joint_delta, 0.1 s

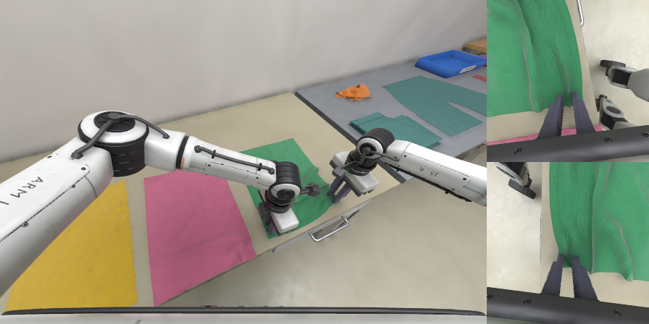R joints 57 55 -74 94 -110 80 -71, 458 -317 814, 0 0 -100, 94 33 0, 18. L joints 80 -4 -110 87 81 -70 24, 351 -85 814, 0 -1 -100, -94 -33 0, 19. Torso joints 409. Base. Head 0 50. Camera 146 0 1373, 64 0 -77, 0 -100 0

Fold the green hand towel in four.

R501494499491499499497491 L498499499491502499491495 B500500500
